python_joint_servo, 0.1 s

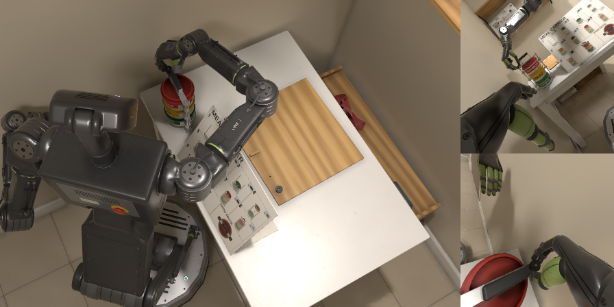R joints 87 26 -95 85 105 -49 -29, 499 8 225, 0 0 -100, 15 99 0, 18, tips 15 31 124, 24 64 125, 6 64 125, -10 41 57, -22 41 51. L joints -34 12 38 133 86 -85 -65, 234 252 143, 21 -31 -93, -55 75 -37, 96, tips 15 12 123, 21 -106 124, 4 -106 125, -13 -107 122, -28 -104 102. Torso joints 467. Base. Camera -356 -372 1650, 39 6 -92, 24 -97 4
right.servo_j([1.514, 0.450, -1.663, 1.486, 1.829, -0.861, -0.502])
right.gripper.move(0.018)
right.move_thumb(0.015, 0.031, 0.124)
right.move_index(0.024, 0.064, 0.125)
right.move_middle(0.006, 0.064, 0.125)
right.move_ring(-0.010, 0.041, 0.057)
right.move_little(-0.022, 0.041, 0.051)
left.servo_j([-0.599, 0.216, 0.670, 2.317, 1.503, -1.485, -1.142])
left.gripper.move(0.096)
left.move_thumb(0.015, 0.012, 0.123)
left.move_index(0.021, -0.106, 0.124)
left.move_middle(0.004, -0.106, 0.125)
left.move_ring(-0.013, -0.107, 0.122)
left.move_little(-0.028, -0.104, 0.102)
torso.move(0.467)
base.move(0.000, 0.000, 0.000)

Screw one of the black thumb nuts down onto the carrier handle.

right.servo_j([1.531, 0.465, -1.691, 1.529, 1.765, -0.812, -0.367])
right.gripper.move(0.003)
right.move_thumb(0.017, 0.042, 0.121)
right.move_index(0.023, 0.058, 0.123)
right.move_middle(0.006, 0.057, 0.123)
right.move_ring(-0.010, 0.043, 0.056)
right.move_little(-0.021, 0.042, 0.051)
left.servo_j([-0.599, 0.216, 0.670, 2.318, 1.502, -1.485, -1.141])
